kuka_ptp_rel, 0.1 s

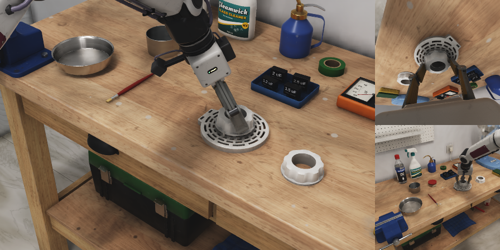R joints -4 52 74 -26 38 59, 737 -27 50, 33 -24 -91, 60 80 0, 73. Camera -15 -525 685, 62 51 -60, 63 -78 0

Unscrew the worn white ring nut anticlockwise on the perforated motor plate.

PTP_REL {A1 0.94, A2 -0.53, A3 0.98, A4 3.83, A5 -1.89, A6 -9.01}
GRIP(63.7)
